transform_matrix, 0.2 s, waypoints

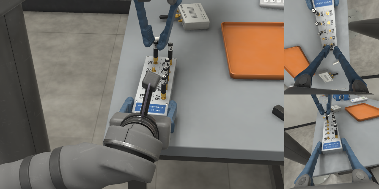R 404 -22 24, -28 86 -42, 95 31 0, 69. L 348 121 84, 0 0 -100, -100 -2 0, 13. Camera 694 -627 604, -35 69 -63, 90 45 -1
right matrix: -0.129 0.951 -0.280 0.404 0.403 0.308 0.862 -0.022 0.906 -0.001 -0.423 0.024; gripper: 0.069
left matrix: 0.021 -1.000 -0.001 0.348 -1.000 -0.021 0.004 0.121 -0.004 0.000 -1.000 0.084; gripper: 0.013

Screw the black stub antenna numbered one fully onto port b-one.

right matrix: -0.131 0.950 -0.282 0.404 0.402 0.311 0.861 -0.022 0.906 -0.001 -0.423 0.024; gripper: 0.059
left matrix: 0.015 -1.000 -0.001 0.348 -1.000 -0.015 0.003 0.121 -0.003 0.001 -1.000 0.085; gripper: 0.000
